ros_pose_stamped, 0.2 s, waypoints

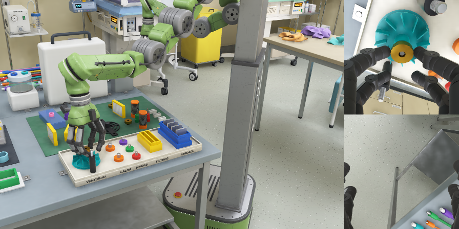R 443 -193 117, 0 0 -100, 1 100 0, 126, tips 18 -74 147, 18 74 147, -18 74 147, -18 -74 147. L 253 752 70, -13 5 -99, -26 -96 -1, 28, tips 18 22 147, 18 -22 147, -18 -22 146, -18 22 146. Base. Camera -283 1585 650, 28 -86 -43, -95 -32 3
right_pose: {position: {x: 0.4428, y: -0.1933, z: 0.1174}, orientation: {x: -0.004, y: -1.000, z: 0.000, w: 0.002}}
right_gripper: {position: 0.1261}
right_thumb: {thumb_x: 0.0184, thumb_y: -0.0738, thumb_z: 0.1467}
right_index: {index_x: 0.0184, index_y: 0.0736, index_z: 0.1467}
right_middle: {middle_x: -0.0184, middle_y: 0.0736, middle_z: 0.1467}
right_ring: {ring_x: -0.0184, ring_y: -0.0736, ring_z: 0.1467}
left_pose: {position: {x: 0.2526, y: 0.7524, z: 0.0702}, orientation: {x: -0.989, y: 0.131, z: 0.066, w: 0.015}}
left_gripper: {position: 0.0277}
left_thumb: {thumb_x: 0.0184, thumb_y: 0.0220, thumb_z: 0.1471}
left_index: {index_x: 0.0184, index_y: -0.0217, index_z: 0.1466}
left_middle: {middle_x: -0.0184, middle_y: -0.0218, middle_z: 0.1463}
left_ring: {ring_x: -0.0184, ring_y: 0.0220, ring_z: 0.1463}
base: {forward: 0.0000, left: 0.0000, turn_left: 0.000}

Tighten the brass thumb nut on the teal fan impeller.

right_pose: {position: {x: 0.4427, y: -0.1935, z: 0.1174}, orientation: {x: -0.004, y: -1.000, z: 0.000, w: 0.002}}
left_pose: {position: {x: 0.2514, y: 0.7505, z: 0.0678}, orientation: {x: -0.995, y: 0.080, z: 0.067, w: 0.011}}
left_gripper: {position: 0.0280}
left_index: {index_x: 0.0184, index_y: -0.0216, index_z: 0.1467}
left_middle: {middle_x: -0.0184, middle_y: -0.0219, middle_z: 0.1463}
left_ring: {ring_x: -0.0184, ring_y: 0.0215, ring_z: 0.1464}
